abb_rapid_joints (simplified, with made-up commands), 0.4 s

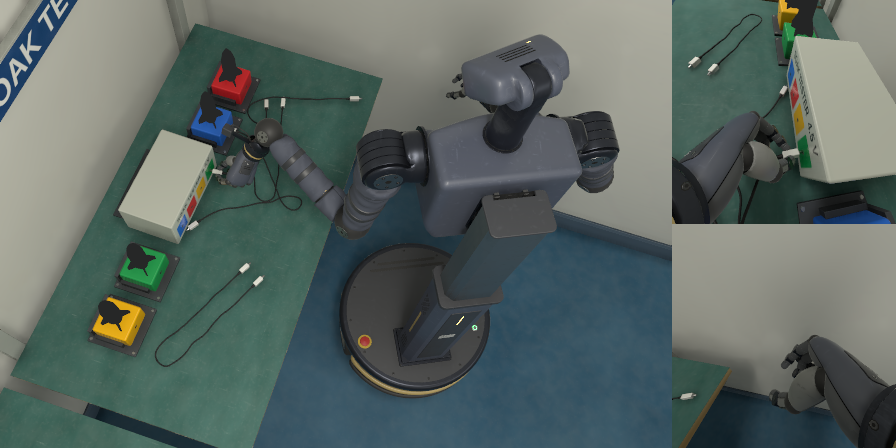R joints 7 30 -41 132 -5 -74 97, 452 -79 143, 32 56 -76, 87 -50 -1, 23, tips 15 21 125, 15 73 125, 6 44 74, -10 40 66, -21 40 59. L joints -1 4 40 108 -30 -94 136, 305 593 50, 44 51 -73, 90 -28 35, 0, tips 17 -36 124, 17 -58 125, 6 -45 62, -10 -43 55, -22 -42 50. Torso joints 762. Base. Camera -563 477 1635, 39 -10 -91, -14 -99 5
T_ROB_R: MoveAbsJ [7.0,30.3,-40.7,132.0,-5.1,-74.4,96.8], v10, fine, tool0;
T_ROB_R: g_MoveTo 22.9;
T_ROB_R: Set_thumb [15.2,20.5,124.7];
T_ROB_R: Set_index [15.3,73.1,125.2];
T_ROB_R: Set_middle [6.0,43.7,74.3];
T_ROB_R: Set_ring [-10.1,39.9,65.9];
T_ROB_R: Set_little [-21.1,39.6,59.4];
T_ROB_L: MoveAbsJ [-0.9,4.4,40.4,107.6,-30.3,-93.5,135.9], v10, fine, tool0;
T_ROB_L: g_MoveTo 0.3;
T_ROB_L: Set_thumb [16.5,-36.0,123.5];
T_ROB_L: Set_index [16.8,-57.9,124.9];
T_ROB_L: Set_middle [6.4,-44.8,62.1];
T_ROB_L: Set_ring [-9.8,-42.9,55.4];
T_ROB_L: Set_little [-22.1,-42.0,50.5];
Set_torso [762.1];
Set_base [0.0,0.0,0.0];

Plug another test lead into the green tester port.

T_ROB_R: MoveAbsJ [7.2,30.1,-40.8,131.7,-5.1,-74.5,96.7], v10, fine, tool0;
T_ROB_R: Set_thumb [15.1,20.6,124.8];
T_ROB_R: Set_index [15.1,73.2,125.1];
T_ROB_R: Set_middle [6.0,43.7,74.4];
T_ROB_R: Set_ring [-10.2,39.9,65.8];
T_ROB_R: Set_little [-20.8,39.6,59.6];
T_ROB_L: MoveAbsJ [-1.8,3.8,45.8,109.6,-19.9,-89.9,135.6], v60, fine, tool0;
T_ROB_L: g_MoveTo 0.0;
T_ROB_L: Set_thumb [19.6,-55.7,116.0];
T_ROB_L: Set_index [20.0,-37.4,115.9];
T_ROB_L: Set_middle [6.4,-44.4,62.6];
T_ROB_L: Set_ring [-9.9,-43.1,55.2];
T_ROB_L: Set_little [-21.4,-41.3,51.0];
Set_base [0.1,0.0,0.0];
